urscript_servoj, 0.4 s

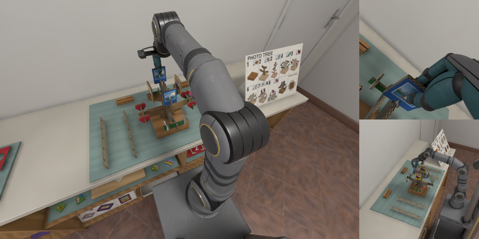R joints -9 -1 -9 84 -2 58 5, 505 10 277, 2 2 -100, 100 -7 2, 3, tips 12 31 105, 17 45 106, 3 47 105. Torso joints 410. Base. Head -23 51. Camera 9 129 577, 58 -25 -78, -39 -92 0
servoj([-0.1612, -0.0140, -0.1595, 1.4708, -0.0311, 1.0191, 0.0845])
rq_move(247)
set_thumb([0.012, 0.031, 0.105])
set_index([0.017, 0.045, 0.106])
set_middle([0.003, 0.047, 0.105])
set_torso([0.410])
set_base([0.000, 0.000, 0.0000])
set_head([-0.4051, 0.8878])

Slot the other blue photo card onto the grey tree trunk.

servoj([-0.1634, -0.0272, -0.1556, 1.5262, -0.0465, 0.9717, 0.1038])
rq_move(255)
set_thumb([0.012, 0.037, 0.103])
set_index([0.018, 0.041, 0.104])
set_middle([0.003, 0.045, 0.105])
set_base([0.000, 0.000, 0.0002])
set_head([-0.4031, 0.8865])
